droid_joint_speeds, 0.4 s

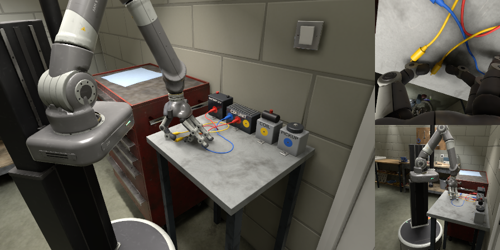R joints -80 28 -30 137 16 27 35, 294 254 854, 4 -10 -99, 98 -18 6, 34, tips 0 -30 157, 30 125 157, 0 28 160, -30 124 157. Torso joints 769. Base. Camera 535 -512 1356, -23 85 -47, 97 23 -5

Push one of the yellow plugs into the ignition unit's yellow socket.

[0.00, 0.00, 0.00, 0.00, 0.00, -0.01, 0.00, 0.83, 0.000, 0.011, 0.001, 0.000, 0.000, 0.000, 0.000, -0.012, 0.000, 0.000, 0.000, 0.000, -0.001, 0.000, 0.000, 0.000]
